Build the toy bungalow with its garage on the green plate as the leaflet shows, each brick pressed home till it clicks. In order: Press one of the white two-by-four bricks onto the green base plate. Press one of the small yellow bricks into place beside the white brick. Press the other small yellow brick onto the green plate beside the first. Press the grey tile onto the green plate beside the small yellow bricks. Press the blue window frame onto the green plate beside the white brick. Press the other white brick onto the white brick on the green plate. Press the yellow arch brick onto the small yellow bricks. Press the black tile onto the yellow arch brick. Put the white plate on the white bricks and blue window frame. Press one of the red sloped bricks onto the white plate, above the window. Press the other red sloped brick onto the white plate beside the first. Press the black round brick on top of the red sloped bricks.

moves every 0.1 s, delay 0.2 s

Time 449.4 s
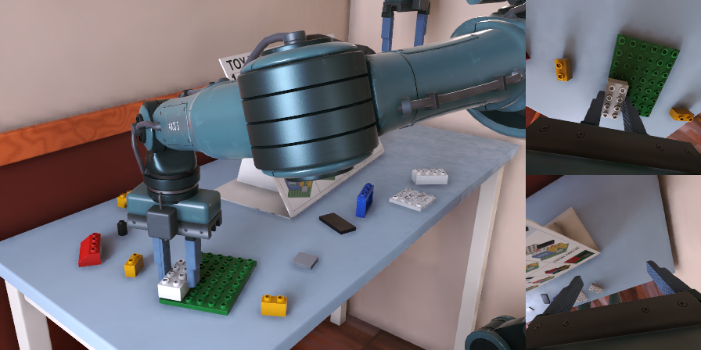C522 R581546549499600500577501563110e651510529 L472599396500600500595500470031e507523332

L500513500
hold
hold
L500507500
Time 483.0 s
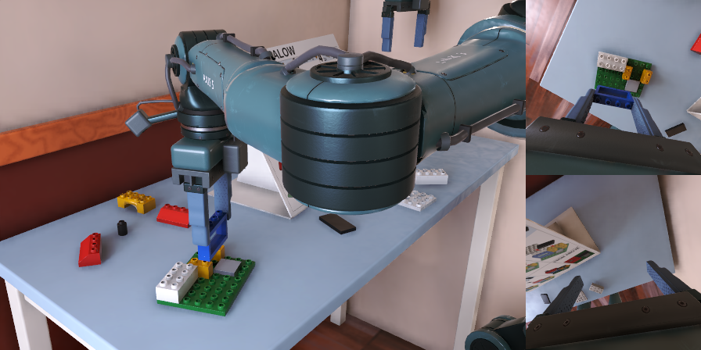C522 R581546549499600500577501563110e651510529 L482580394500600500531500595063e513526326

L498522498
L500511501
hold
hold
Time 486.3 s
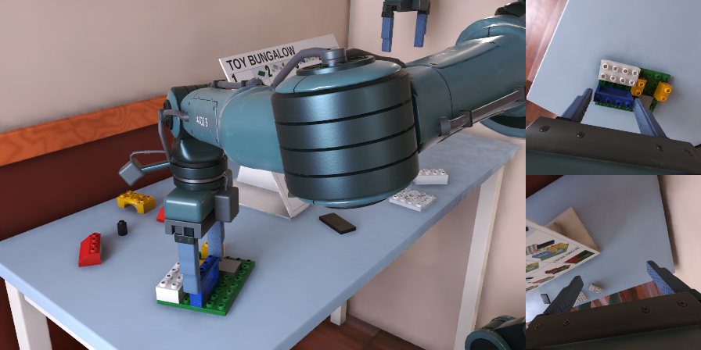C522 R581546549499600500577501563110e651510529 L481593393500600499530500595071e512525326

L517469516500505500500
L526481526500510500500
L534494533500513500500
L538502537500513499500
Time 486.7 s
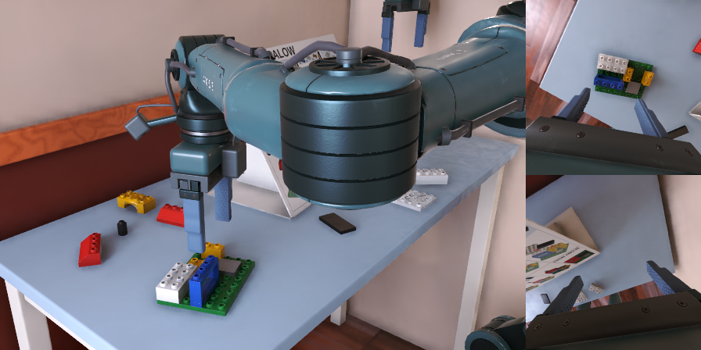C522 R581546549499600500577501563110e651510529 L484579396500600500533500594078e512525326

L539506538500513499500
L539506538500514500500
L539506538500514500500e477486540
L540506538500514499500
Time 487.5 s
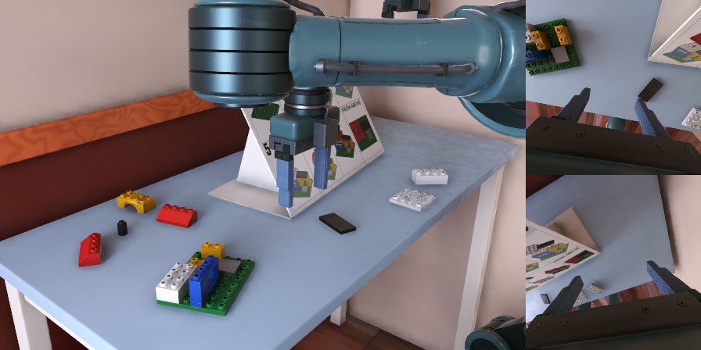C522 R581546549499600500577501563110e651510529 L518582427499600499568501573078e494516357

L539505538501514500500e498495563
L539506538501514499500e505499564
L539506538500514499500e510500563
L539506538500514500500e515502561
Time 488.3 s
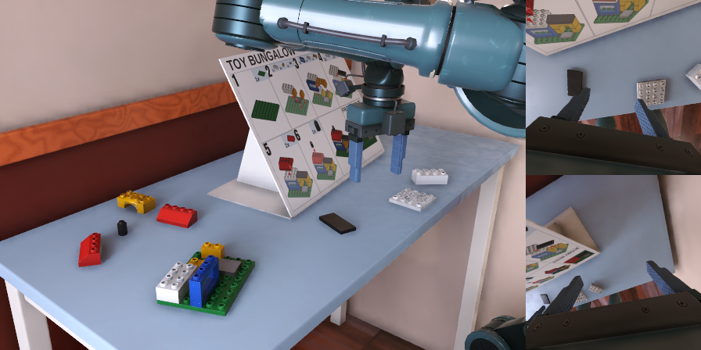C522 R581546549499600500577501563110e651510529 L552587460500600499592501540078e497513412

L539506537501514499500
L539506537500514499500e536506540
L536506536500513500500
L533505533501512500500
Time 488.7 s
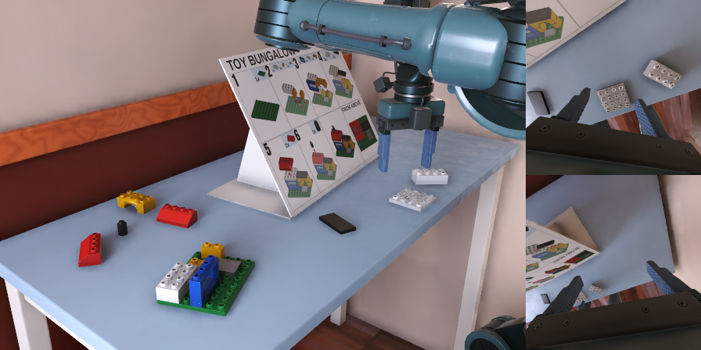C522 R581546549499600500577501563110e650510529 L570589476500600500598500520078e511517432

L525504525501509500500
L516502517501506500500
L507501508
L502501502
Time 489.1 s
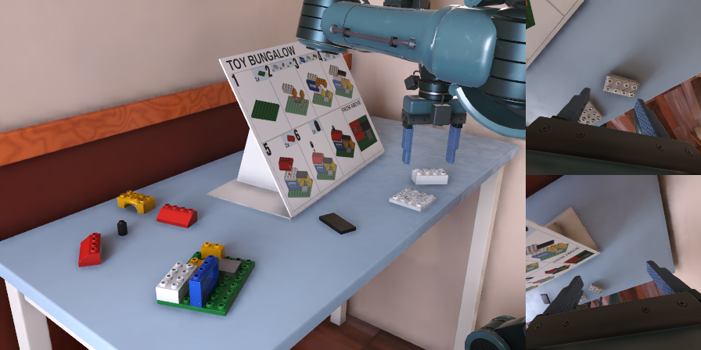C522 R581546549499600500577501563110e650510529 L584592489500600499600500503078e525520445

hold
hold
L499505500
L500510500
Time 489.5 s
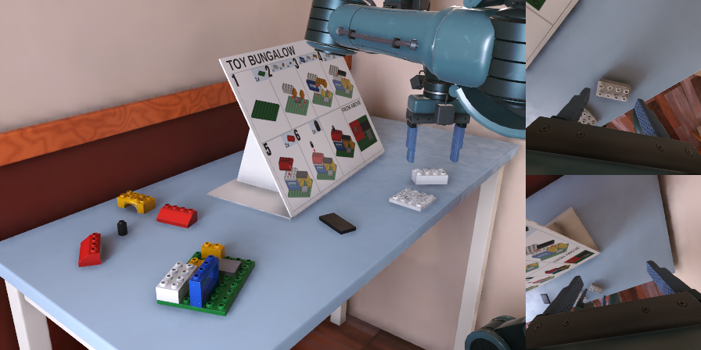C522 R581546549499600500577501563110e650510529 L586592491500600500600500500078e528520447

L500516500
L500519500
L500517500
L500511500
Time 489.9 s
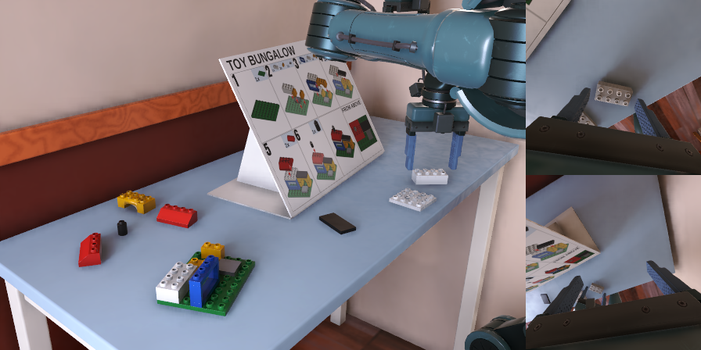C522 R581546549499600500577501563110e651510529 L586597491500600500600500500078e528523447

L500506500
L500502500
hold
L500500500500500500460
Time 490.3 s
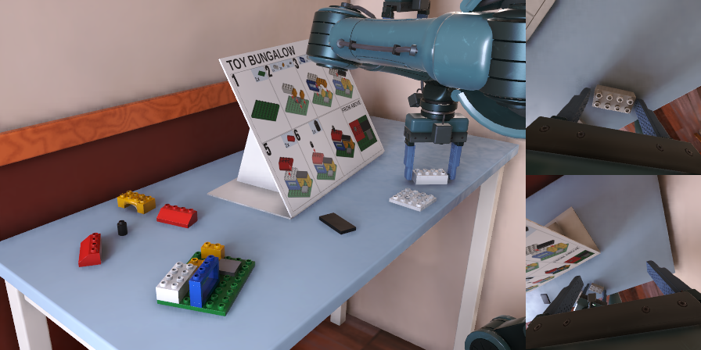C522 R581546549499600500577501563110e651510529 L586601491500600500600500500078e528526447

L500500500500500500460
L500500500500500500460
L500500500500500500460
L500498500500500500490
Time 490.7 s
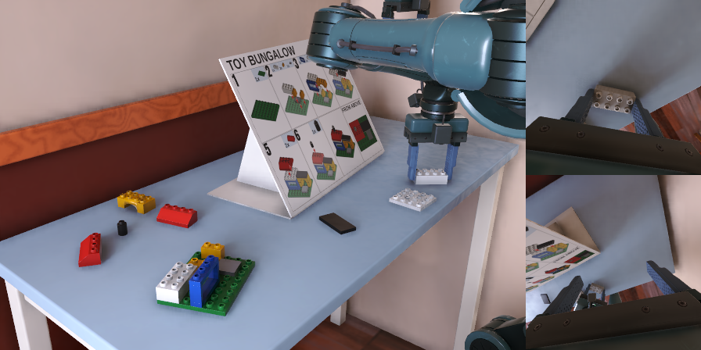C522 R581546549499600500577501563110e651510529 L586601491500600500600500500063e528526447

L498491498500500500490e499491500
L494483495500500500490
L484479486500496500500
L472480476500491500500
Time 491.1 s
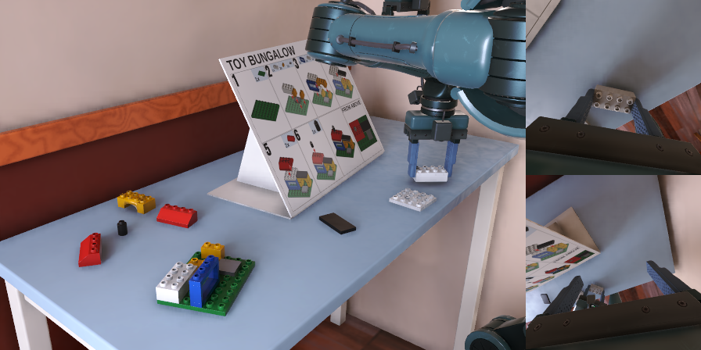C522 R581546549499600500577501563110e651510529 L586599491500600500600500500063e528524447

L463486469500488500500
L459492465499487500500e462490464
L458495464499486500500e464490460
L458496464499486500500e467491457
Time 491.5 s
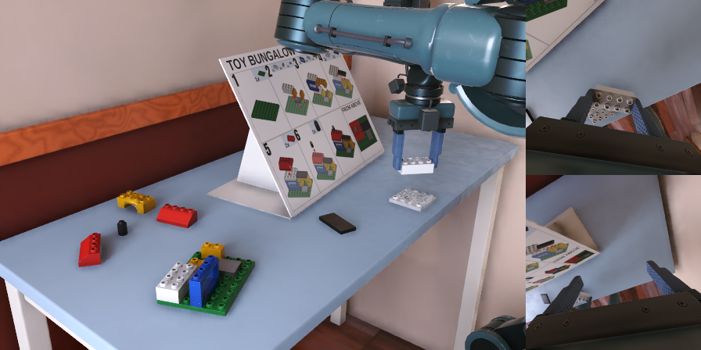C522 R581546549499600500577501563110e651510529 L573592480500600501599500514063e516519438

L459496464499487500500
L458496464499487500500
L458496464499486500500
L458495465500486500500
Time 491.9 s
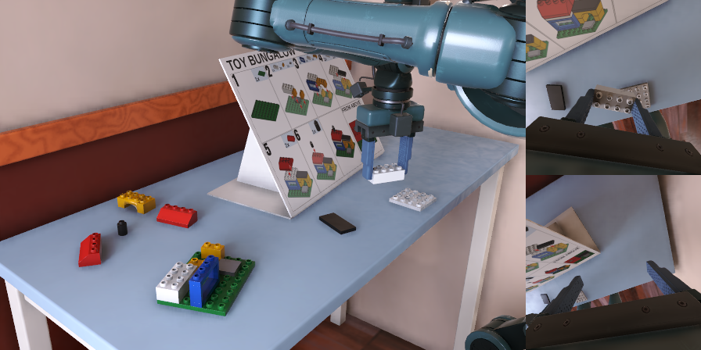C522 R581546549499600500577501563110e651510529 L554589465500600500594500533063e501515419

L458495464500486501500e486494442
L458496464499487501500
L459496465499487500500
L458496464499486500500
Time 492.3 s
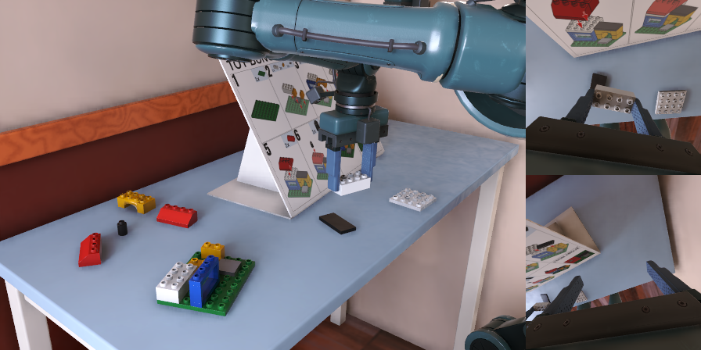C522 R581546549499600500577501563110e651510529 L536587449500600501585500553063e492514394

L458496464500486500500
L458495464500487500500
L458495464499487500500
L458496464499486501500
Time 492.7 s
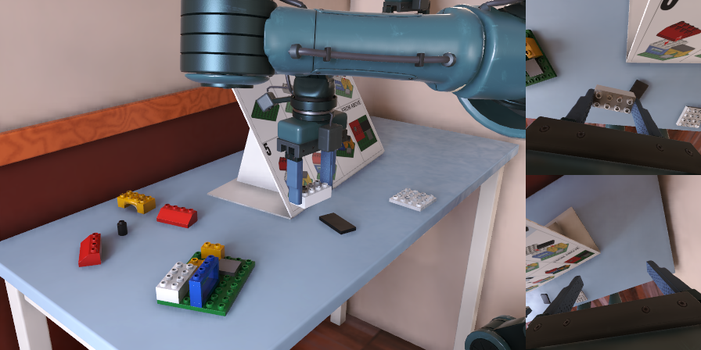C522 R581546549499600500577501563110e651510529 L517586434501600500573499569063e491515367

L458496465499486501500
L458495465500486500500
L458495464500487500500
L458496464499487501500
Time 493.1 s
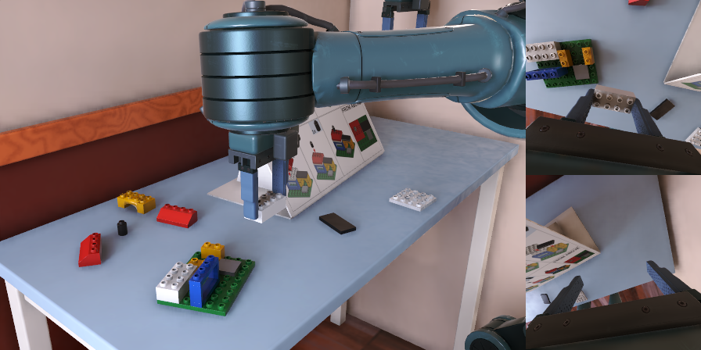C522 R581546549499600500577501563110e651510529 L499583419500600500557500582063e498519346

L458497464499486501500
L460501466500487500500
L467511471500489500500
L475521479499492501500
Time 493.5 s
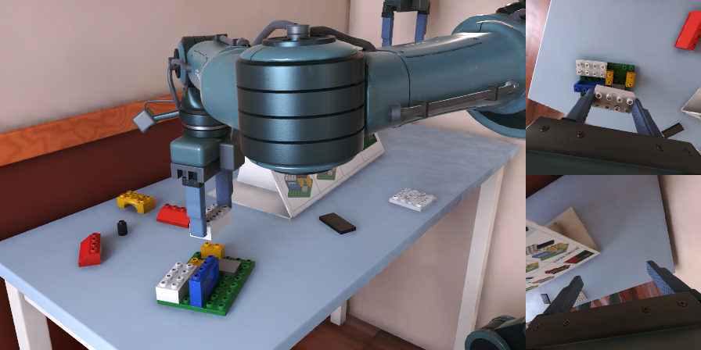C522 R581546549499600500577501563110e651510529 L480582404500600500539500592063e505522334

L486524488
L494520496
L499511499
hold
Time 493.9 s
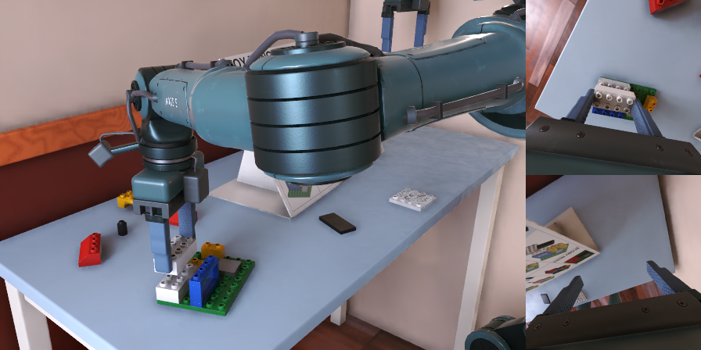C522 R581546549499600500577501563110e651510529 L471590396500600499530501595063e508523331

L500500500
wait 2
L501501501
L501502501
L500503500
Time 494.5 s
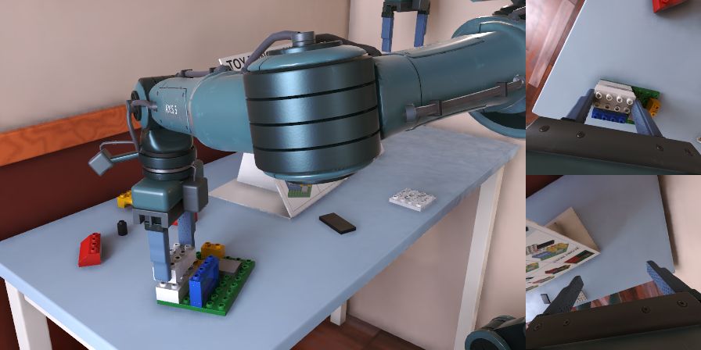C522 R581546549499600500577501563110e651510529 L471592396500600499530501595063e507523332

L500504500
L500504500
L500503500
L500504500
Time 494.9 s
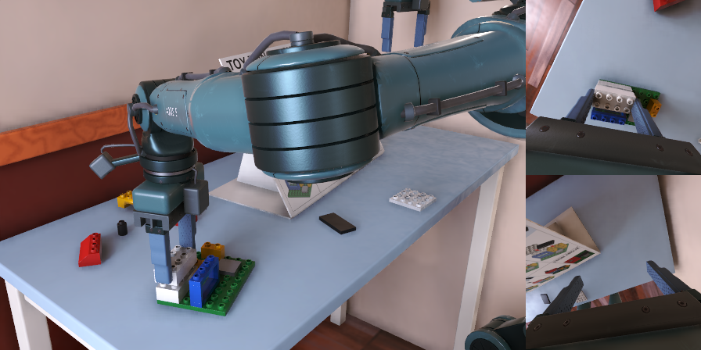C522 R581546549499600500577501563110e651510529 L471593396500600499530501595063e507523332

L500507500
L500511499
L500515499500500499500
L500514499
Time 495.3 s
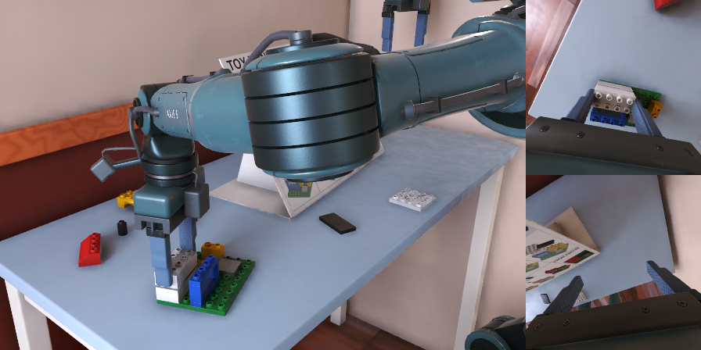C522 R581546549499600500577501563110e650510529 L471594396500600499530501595063e507523332

L500513499
hold
hold
L500507500
L500502500500500500500
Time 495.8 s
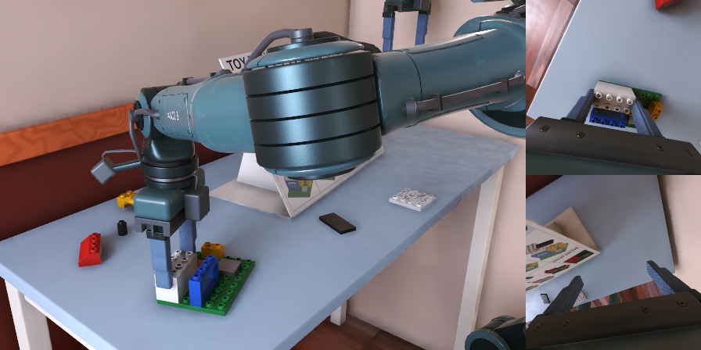C522 R581546549499600500577501563110e651510529 L471595396500600500530500595063e507523332

L500500500
L500500500500500500510
L500500500500500500508
hold
